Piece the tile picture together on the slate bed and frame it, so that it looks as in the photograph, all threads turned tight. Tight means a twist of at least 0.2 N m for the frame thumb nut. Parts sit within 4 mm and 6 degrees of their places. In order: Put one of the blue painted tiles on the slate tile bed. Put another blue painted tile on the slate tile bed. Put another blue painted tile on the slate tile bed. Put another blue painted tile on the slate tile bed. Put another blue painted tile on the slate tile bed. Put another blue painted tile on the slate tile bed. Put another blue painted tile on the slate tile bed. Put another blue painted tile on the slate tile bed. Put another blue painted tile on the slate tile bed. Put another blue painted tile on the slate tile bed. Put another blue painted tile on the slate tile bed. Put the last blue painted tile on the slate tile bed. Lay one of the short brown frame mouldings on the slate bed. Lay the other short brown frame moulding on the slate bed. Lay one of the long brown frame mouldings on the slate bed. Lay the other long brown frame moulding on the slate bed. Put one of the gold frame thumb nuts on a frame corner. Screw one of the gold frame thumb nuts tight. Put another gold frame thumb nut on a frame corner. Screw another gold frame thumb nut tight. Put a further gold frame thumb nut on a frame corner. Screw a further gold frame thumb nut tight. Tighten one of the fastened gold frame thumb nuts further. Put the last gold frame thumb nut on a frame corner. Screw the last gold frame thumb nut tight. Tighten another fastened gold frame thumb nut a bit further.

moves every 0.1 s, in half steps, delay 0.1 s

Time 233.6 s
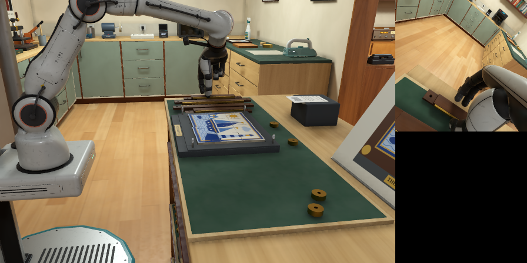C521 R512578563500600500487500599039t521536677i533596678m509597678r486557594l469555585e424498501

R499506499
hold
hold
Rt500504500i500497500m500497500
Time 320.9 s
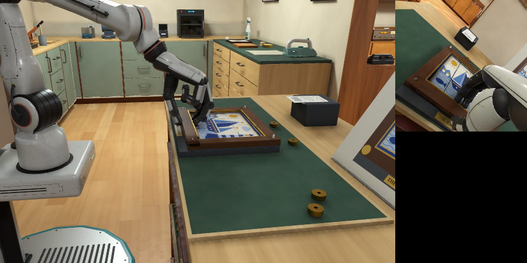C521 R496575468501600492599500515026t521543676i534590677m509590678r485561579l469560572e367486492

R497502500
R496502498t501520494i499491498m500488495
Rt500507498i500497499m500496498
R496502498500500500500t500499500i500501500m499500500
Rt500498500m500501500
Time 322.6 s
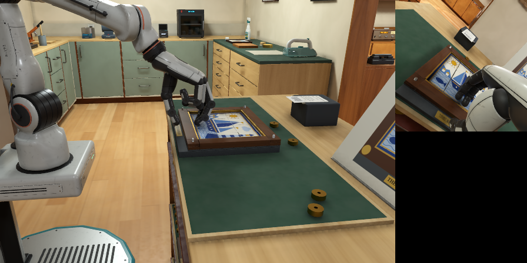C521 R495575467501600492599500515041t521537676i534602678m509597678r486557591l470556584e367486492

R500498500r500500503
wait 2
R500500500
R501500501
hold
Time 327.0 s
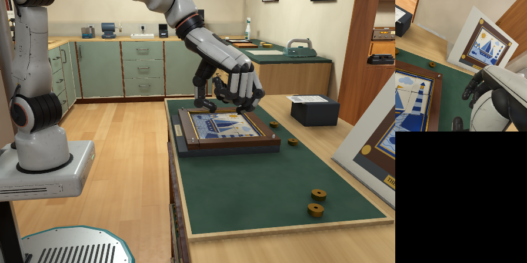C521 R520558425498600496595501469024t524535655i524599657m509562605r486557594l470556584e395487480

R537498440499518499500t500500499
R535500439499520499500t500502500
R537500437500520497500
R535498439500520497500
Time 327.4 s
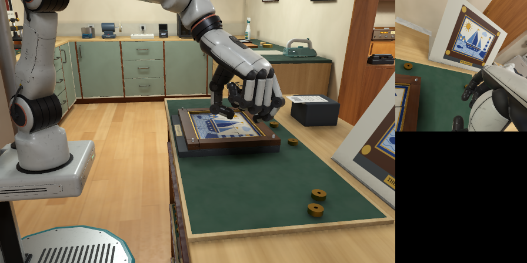C521 R528558412497600498590501456022t523536654i524597657m509562605r486557594l470556584e406490474

R535498439497520497500
R534500440497520497500
R537506440499520499500
R537512440500520497500
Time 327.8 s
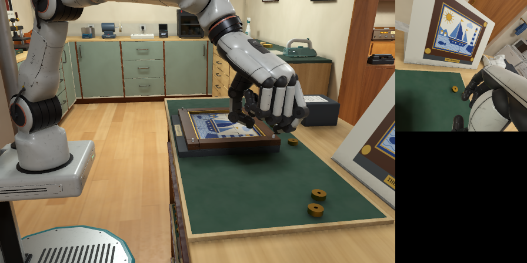C521 R537559397498600499581501441021t524536654i524597657m509562605r486557594l470556584e419498465

R535518441500518497500
R532522444499518499500
R531528446499518499500
R531532448497516497500
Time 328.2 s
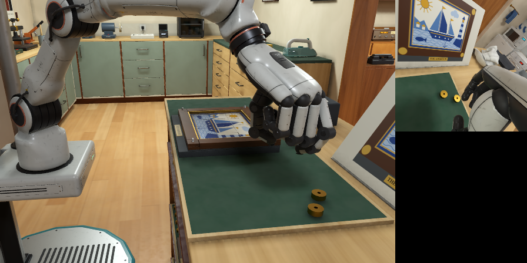C521 R544564385498600500573501432021t524537654i524597657m509562605r486557594l470556584e428505459

R528532451497516497500
R525530457500514497500
R521526464500512497500
R516520471497510497500
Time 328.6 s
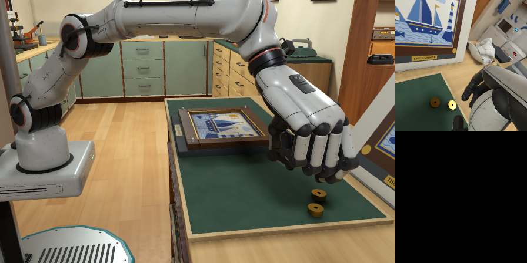C521 R551572374499600501564501423021t524537654i524597657m509562605r486557594l470556584e439519450

R512516480499508499500
R509512486
R504504493499502499500
hold
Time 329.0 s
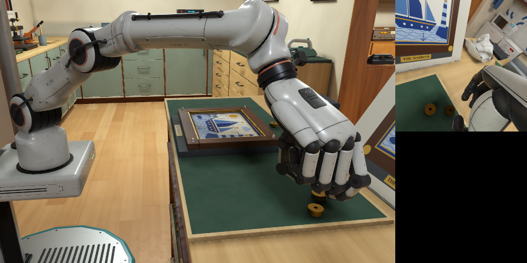C521 R553575370499600501561501421021t524537654i524597657m509562605r486557594l470556584e442524448

hold
hold
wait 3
R497496503
hold
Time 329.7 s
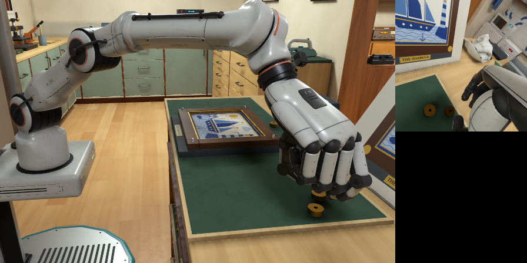C521 R553575370500600500561500421021t524537654i524597657m509562605r486557594l470556584e442524448

hold
hold
R504518504
R511540509
R510552507
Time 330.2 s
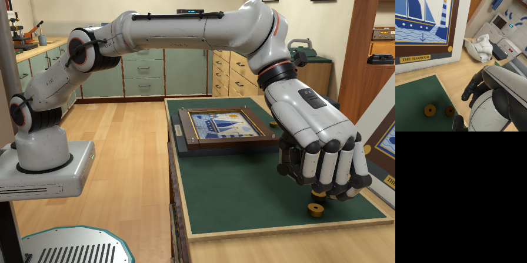C521 R553576371500600500561500421021t524537654i524597657m509562605r486557594l470556584e442524448

R503544503
R499532501
R499520501
R499508501
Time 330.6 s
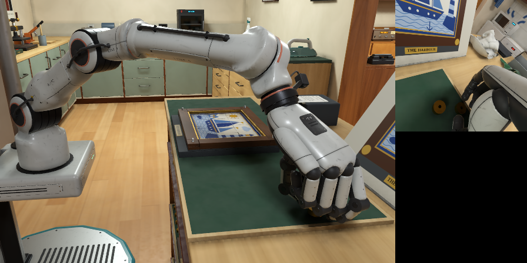C521 R555587371500600500561500421021t524537654i524597657m509562605r486557594l470556584e443524449

hold
hold
R497502503
hold
R497504503
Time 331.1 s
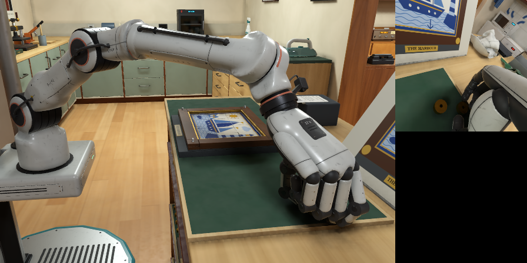C521 R555587371500600500561500421021t524537654i524596656m509562605r486557594l470556584e442524449

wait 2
Rt500502500i500498501
Rt501508500i501492501
Rt501511500i501489501
R497504503t500510500i501489500
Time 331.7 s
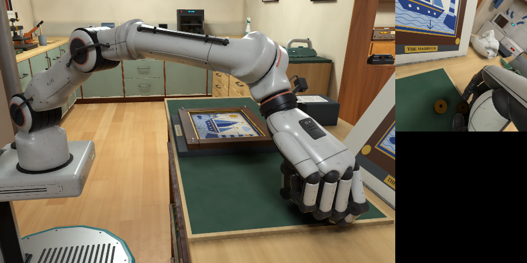C521 R555587371501600500561499421015t524541655i524593657m509562605r486557594l470556584e442524449

Rt500494500i501495500
Rt500499498i501494497m500500498r500500498l500500499
Rt501507495i502489494m500500495r500500496l501500496
Rt502515493i503486492r500500496
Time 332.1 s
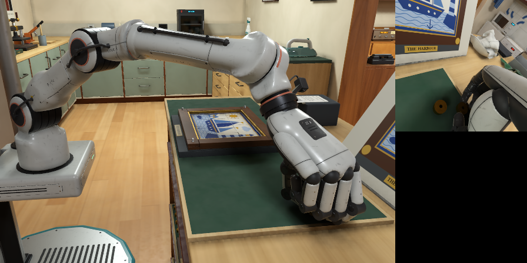C521 R555587371500600500561500421011t524542654i525587656m509562604r486557593l470556584e443524449

Rt501513495i502487494m500500495r500500496l501501496
Rt502513496i502487495m500500496r500500496l501501496
Rt501508498i501491498m500500496r500501496
Rt501505499i501494499m500500496r500501496l500501497
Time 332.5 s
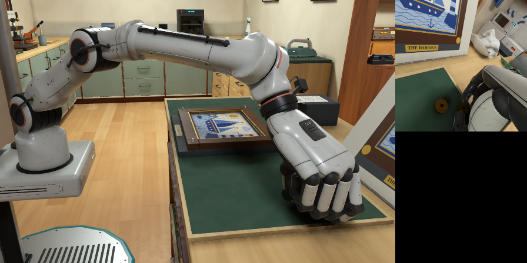C521 R555588371500600500561500421008t524544653i526585655m509562597r486557586l470557577e443524449

Rt501508498i501493498m500500496r500501496l500501497
Rt501511496i501490496m500500496r500501496l500501497
R496494501t502513495i502489495m500500496r500501496l500501497
R496482501t502514495i503487495m500501497r499501497
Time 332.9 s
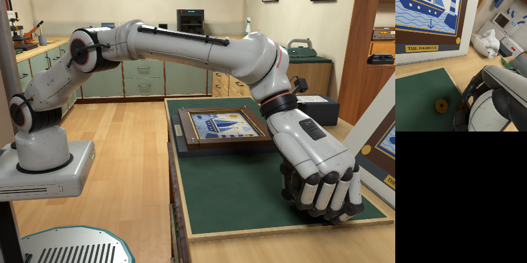C521 R555588372500600500561500421009t524543654i525585655m509562592r486558582l470558574e443524449

R497462500t501513496i502488495m500502498r499502498l500501498
R499444501t501508498i501492497m500502498r499502498l500501499
R497430503t501505498i500494497
R497424508r500502499
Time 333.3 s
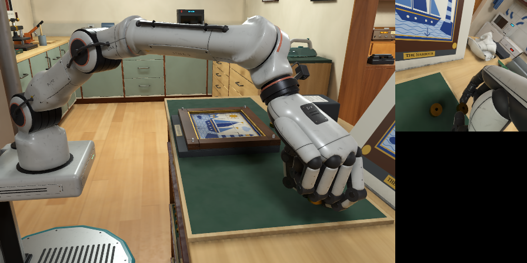C521 R555577371500600500561500421010t524544654i525585656m509564589r485560579l469560572e443525449

R494440537
R489466572t501508497i501493497r500501500
R485480603t501509497i502492496
R482484617t501511496i502490495
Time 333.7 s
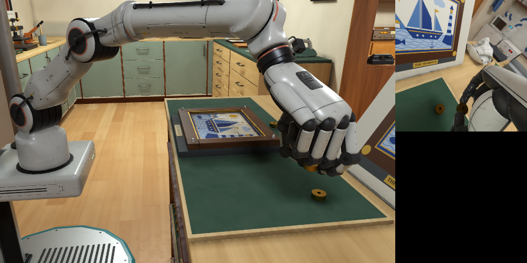C521 R554569382501600500561500421010t524543654i525585656m509564589r486562579l469560572e440519453

R482490623t501509497i502492496
R482494625t501511496i501490495
R482500623t502512495i502488494
R482502623t501514495i502487494
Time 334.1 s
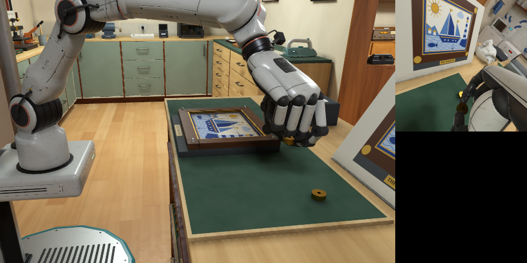C521 R551568408501600499561499421010t524544654i525585656m509564589r486561579l469560572e430503467

R483506616i503486493
R485512603t502516494i503485493
R488514580503500503500
R492510558
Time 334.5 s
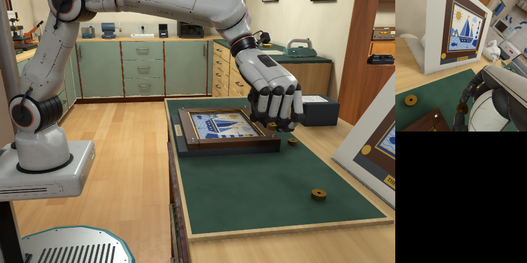C521 R547570432501600499561499421009t524544654i526584656m509564589r486561579l469560572e423497477

R494504528
hold
Rt502515495i502486494
Rt502511497i501490496
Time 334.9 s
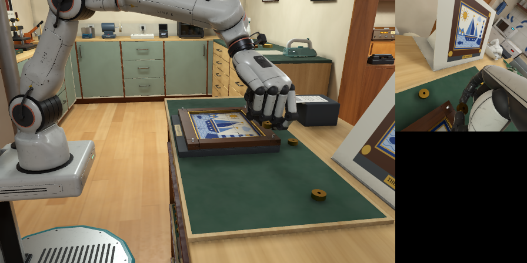C521 R547571437500600499561499421009t524544654i526585656m509564589r486561579l469560572e421496480

Rt501506499i500494498
hold
Rt501506498
hold
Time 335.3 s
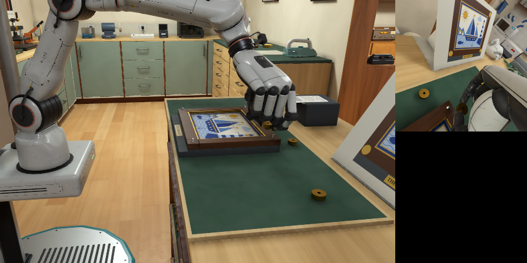C521 R547571437500600500561500421010t524543655i525585657m509564589r486561579l469560572e421496480

R499500499i501494497
hold
Rt500506498
hold
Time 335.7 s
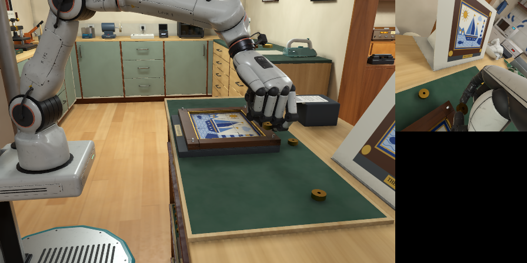C521 R547571437500600500561500421010t525543655i525585657m509564589r486561579l469560572e421496480

R504500504
R513508510
R520514512
R520514512
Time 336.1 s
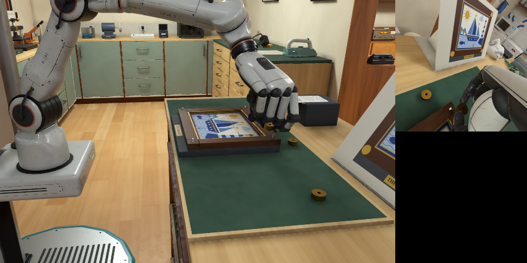C521 R549573438500600500561500421010t524543655i525585657m509564589r486561579l469560572e423497480

R515512510
R507512504
R500510500
R497510500
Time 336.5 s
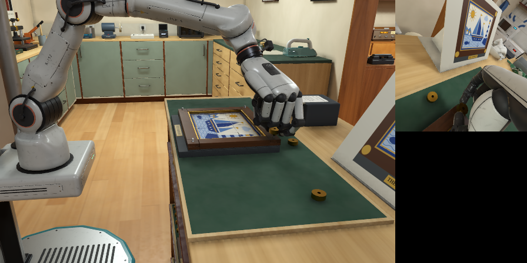C521 R552576439500600500561500421010t524543655i525585657m509564589r486561579l469560572e426499480

R497508500
R499506499
R499506499
Rt501508497i501493497
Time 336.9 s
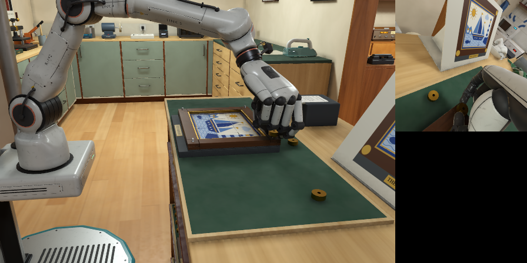C521 R552577440500600500561500421010t524543655i525585656m509564589r486561579l469560572e426499480

Rt502510496i502491496
Rt502512496i502489496
Rt501514495i502488495
R496502501t501516494i502486493
R491502503
R491500503t501508497i501493497
Rt500499500i500499500
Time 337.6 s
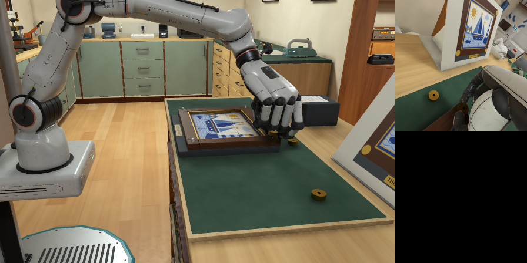C521 R552578440500600500561500421009t525544654i525584656m509564589r486561579l469560572e426498480

Rt500498500i500499500
Rt500497500i500500499
Rt500497500i500500499
Rt500497500i500501499
Rt499497500i499506500m500498506r500498505l501498505
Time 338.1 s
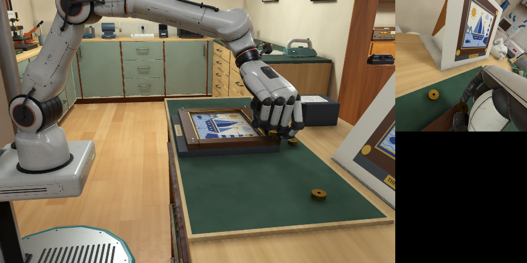C521 R551578440500600500561500421014t525541654i525588656m509564589r486561579l469560572e426498480

R496500501t500499500i499507500m500497510l500498504
Ri499507500m500498512r500497509l501497508
Ri500502500m500500509r500499506l500499505
R499494501i500499501m500501506r500500505l500500504
